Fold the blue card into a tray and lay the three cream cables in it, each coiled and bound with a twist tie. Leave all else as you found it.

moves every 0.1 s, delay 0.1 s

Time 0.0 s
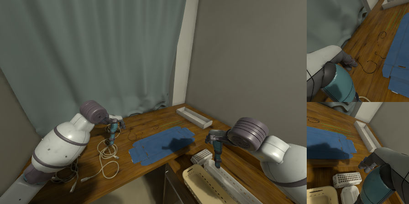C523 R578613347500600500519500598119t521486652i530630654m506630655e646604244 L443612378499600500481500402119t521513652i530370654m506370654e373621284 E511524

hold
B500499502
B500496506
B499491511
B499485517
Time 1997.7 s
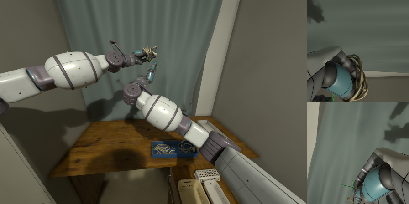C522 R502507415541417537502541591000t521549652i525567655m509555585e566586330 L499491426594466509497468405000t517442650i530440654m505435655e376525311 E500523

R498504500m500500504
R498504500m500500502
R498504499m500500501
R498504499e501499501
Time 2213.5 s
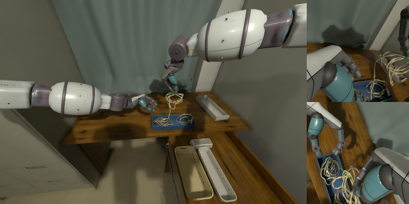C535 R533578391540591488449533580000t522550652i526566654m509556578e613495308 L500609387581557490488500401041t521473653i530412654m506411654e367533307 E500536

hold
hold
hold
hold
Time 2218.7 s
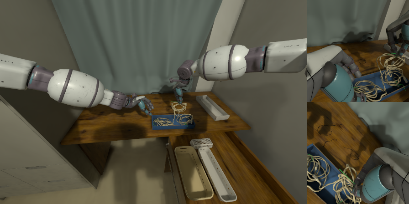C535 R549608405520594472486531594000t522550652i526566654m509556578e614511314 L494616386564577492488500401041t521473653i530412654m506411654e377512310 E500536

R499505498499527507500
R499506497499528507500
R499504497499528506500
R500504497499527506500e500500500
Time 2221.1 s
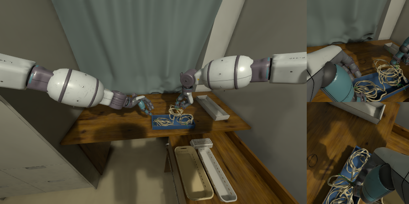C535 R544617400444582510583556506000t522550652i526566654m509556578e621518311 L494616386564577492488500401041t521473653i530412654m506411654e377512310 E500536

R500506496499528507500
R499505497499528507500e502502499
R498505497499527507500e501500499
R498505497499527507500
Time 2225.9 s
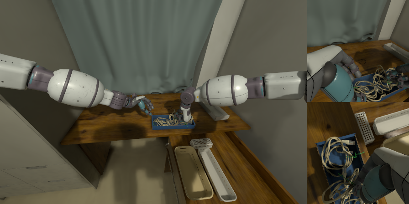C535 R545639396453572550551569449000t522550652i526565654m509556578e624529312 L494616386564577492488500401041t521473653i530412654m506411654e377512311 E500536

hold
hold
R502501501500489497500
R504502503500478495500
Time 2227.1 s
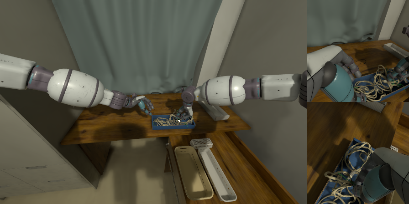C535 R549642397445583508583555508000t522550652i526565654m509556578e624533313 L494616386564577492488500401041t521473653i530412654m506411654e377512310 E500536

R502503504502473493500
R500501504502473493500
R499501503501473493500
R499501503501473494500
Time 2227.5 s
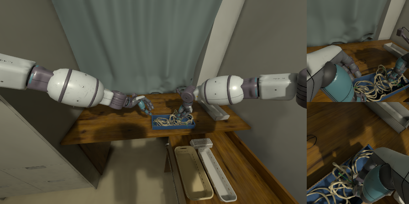C535 R550643397452587490579547538000t522550652i526565654m509556578e622532314 L494616386564577492488500401041t521473653i530412654m506411654e377512310 E500536

R499501503501473494500e493495504
R498501502501473494500
R497499502501473493500
R497500501501472493500
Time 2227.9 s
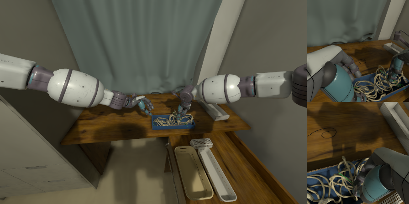C535 R550643398470592474559539570000t522550652i526565654m509556578e619531316 L494616386564577492488500401041t521473653i530412654m506411654e377512310 E500536

R497500502501472493500
R497500501501473494500
R496500501501473494500e500506501
R496500501501473494500e502510500
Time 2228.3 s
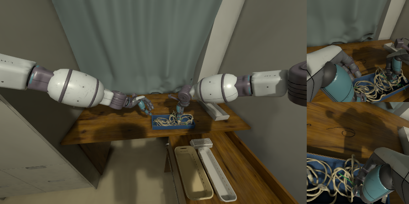C535 R550643399492594467530534589000t522550652i526565654m509556578e617530317 L494616386564577492488500401041t521473653i530412654m506411654e377512311 E500536

R497501500501473494500
R497501500501473494500
R497501499501473493500
R496501499501472493500
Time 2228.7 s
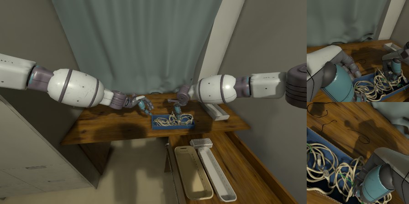C535 R550643399511594469501531595000t522550652i526565654m509556578e617533317 L494616386564577492488500401041t521473653i530412654m506411654e377512311 E500536

R497500499501472493500
R497501498501473494500
R497501498500473494500e498495501
R498502498500474494500
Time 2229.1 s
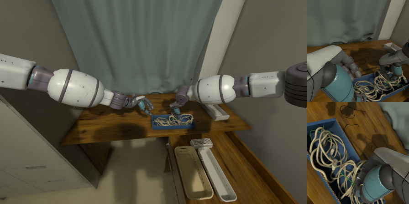C535 R549643399532593479466531589000t522550652i526565654m509556578e617532318 L494616386564577492488500401041t521473653i530412654m506411654e377512311 E500536

R499501499500484496500
R500500500
R500500500500499500500
hold
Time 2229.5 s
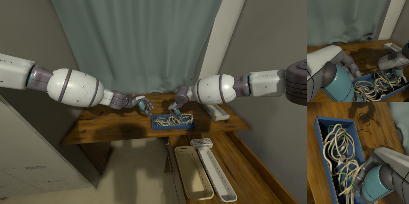C535 R549643399543590491445534576000t522550652i526565654m509556578e616530318 L494615386564577492488500401041t521473653i530412654m506411654e377512310 E500536

hold
hold
hold
R502504500
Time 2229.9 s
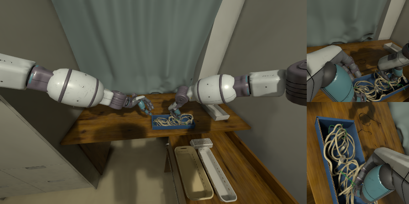C535 R549643398543590491444534576000t522550652i526565654m509556578e616530318 L494616386564577492488500401041t521473653i530412654m506411654e377512310 E500536

R503508499
R504510498
R503510498
R503510498
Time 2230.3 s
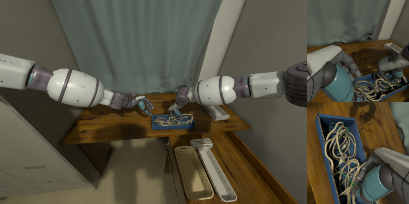C535 R550645398542590491444534576000t522550652i526565654m509556578e616531318 L494616386564577492488500401041t521473653i530412654m506411654e377512310 E500536

R503511499
R504511501
R504511502
R503511502
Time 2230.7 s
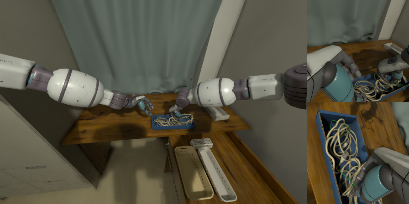C535 R550648398542590491444534576000t522550652i526565654m509556578e617533318 L494616386564577492488500401041t521473653i530412654m506411654e377512311 E500536

R503510503
R502507502
hold
hold
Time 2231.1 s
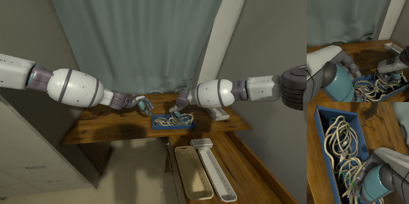C535 R551650399542590491444534576000t522550652i526565654m509556578e616535318 L494616386564577492488500401041t521473653i530412654m506411654e377512310 E500536

hold
hold
Rt500506498i500494498m500500501
Rt500498500i499503500m500499506
Rt500489501i498512501m500498510
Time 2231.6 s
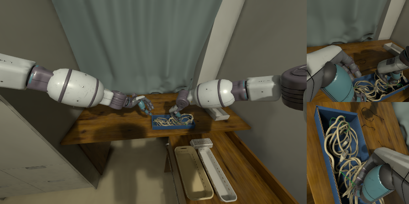C535 R551650399542590491444534576000t522550652i526565654m509556578e616535318 L494616386564577492488500401041t521473653i530412654m506411654e377512311 E500536

Rt500486501i498515501m500499508
Rt500487501i498516502m500500506
Rt500493501i498514502m500500505
Rt500498500i498511501m500500504
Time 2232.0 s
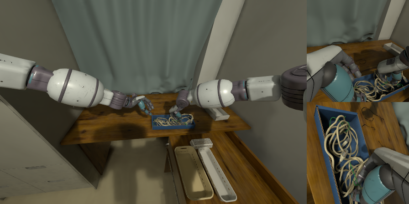C535 R551650399542590491444534576007t521538653i524575654m509554588e616535318 L494615386564577492488500401041t521473653i530412654m506411654e377512310 E500536

Ri499509501m500500503
hold
hold
hold
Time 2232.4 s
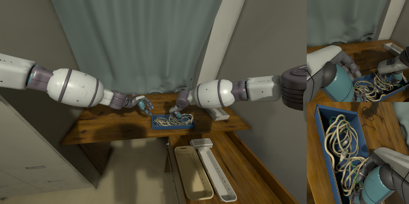C535 R551650399542590491444534576012t522536653i523582654m509554592e616535318 L494615386564577492488500401041t521473653i530412654m506411654e377512310 E500536

Ri499504501
hold
Ri500503501
hold
Ri500502501
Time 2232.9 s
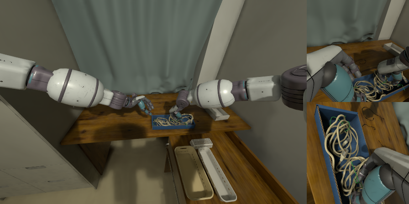C535 R551650399543590491444534576012t521536653i523583655m509554592e616535318 L494615386564577492488500401041t521473653i530412654m506411654e377512310 E500536

hold
Ri500502501
R500501500
R500498500i500502501
R500495499i499502501
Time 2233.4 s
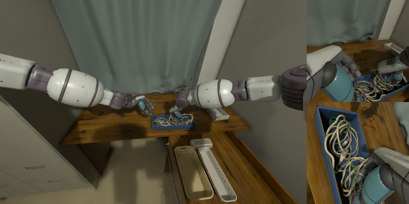C535 R551650399542590491444534576012t521536653i523581655m509554592e616535318 L494615386564577492488500401041t521473653i530412654m506411654e377512310 E500536

R500494499i499501501
R499493499
R499492499
R499491499e499492499
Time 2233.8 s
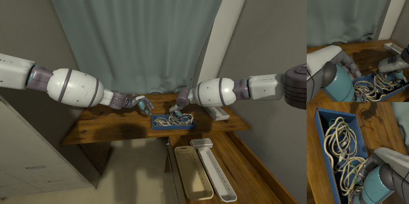C535 R551647399543590491444534576012t521536653i523582656m509554592e617533318 L494615386564577492488500401041t521473653i530412654m506411654e377512310 E500536

R500491500i500500499
R500490500
R501491499
R500489499
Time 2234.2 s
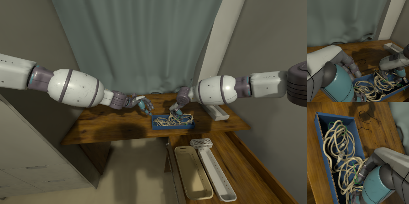C535 R551644399543590491444534576011t521536653i523581655m509554592e617531317 L494616386564577492488500401041t521473653i530412654m506411654e377512311 E500536

R500487500
R500487499
R501487499i500499500
R501490499
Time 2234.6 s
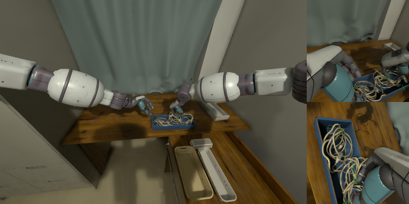C535 R551639398543590491444534576012t521536653i523581655m509554592e618528316 L494616386564577492488500401041t521473653i530412654m506411654e377512311 E500536

hold
hold
hold
hold
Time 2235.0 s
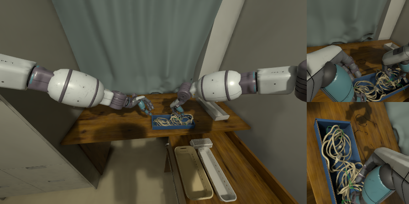C535 R551636398543590491444534576011t521536653i523580655m509554592e619527315 L494616386564577492488500401041t521473653i530412654m506411654e377512311 E500536

R503494500 L498507499500499502500
R507487500 L495514498500497504500e497509501
R509484500 L494517497500496504500e496512501
R510487499500501501500 L494517496500496504500e496513501
R512488500501502503500 L495515498501497504500e496513501
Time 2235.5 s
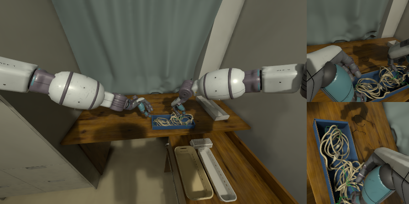C535 R554632398542590491444534576011t521536653i523580655m509554592e621525314 L492621385561579494491499400041t521473653i530412654m506411654e377515311 E500536

R515492499502502505500 L496516498500497504500e494518501
R518495498503503507500 L497514499e494517500
R520496497504504509500 L497511499500498502500e494514499
R522498497505505511500 L498509500501498502500
